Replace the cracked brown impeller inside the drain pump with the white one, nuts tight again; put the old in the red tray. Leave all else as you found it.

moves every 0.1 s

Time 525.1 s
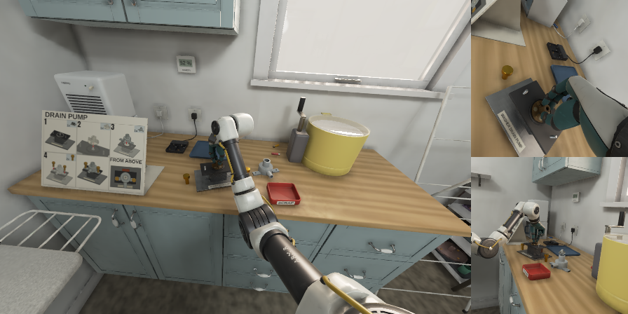C533 R491601398500600500430500571010t515533624i524558625m507558625r490540566l479539559e527600322 E468528

Rt501512496i499495498m499494498l501500497
Ri499494498r500500497l501501497
Rt501513496i499493498m500495498r500500497l501501497
Rt501512496m500495498r500500497
Rr500500497l500500498
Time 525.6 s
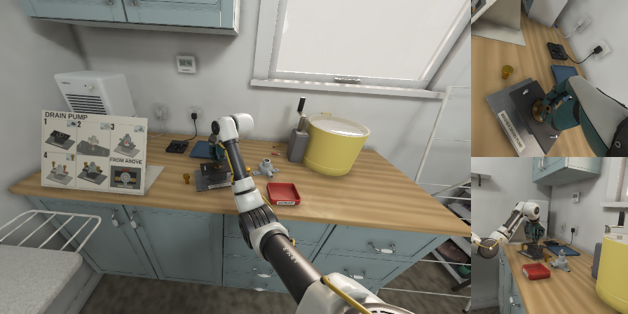C533 R491601398500600500430500571006t515535624i523557625m506555625r490540562l479540555e527601322 E468528

Rr500500497l500500498
hold
Rr500501497l500501498
R500492499
R500482499
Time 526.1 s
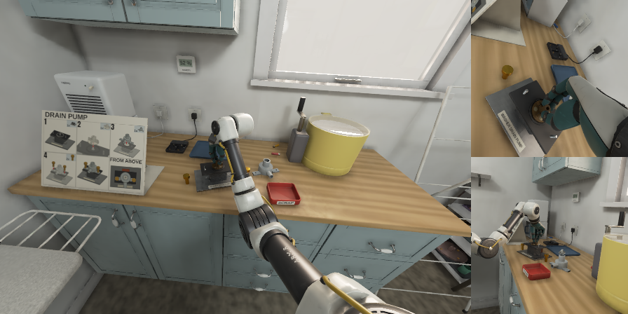C533 R491601398500600500430500571006t515535623i524558625m506555625r490541558l479541552e527600322 E468528

R506472496500498500500i499493497r499501499l500501499
R519468492500493500500
R534473487500488500500
R546482484500484500500t500511497r500501499
R552492481500482500500
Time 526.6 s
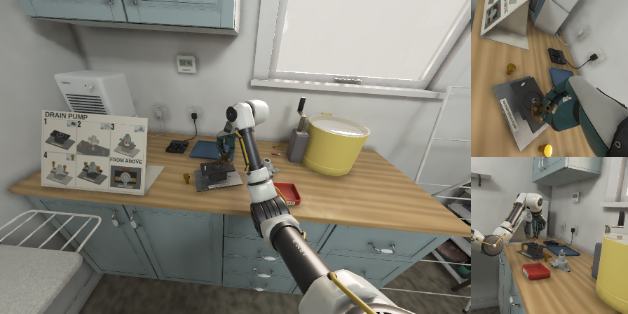C533 R503590394500600500421500561006t515535623i524557625m506556625r490542557l478542551e538596326 E468528

R554498480500481500500
R554501480500480500500
R554502480500480500500
R553503480499480501500
R554503480499480501500
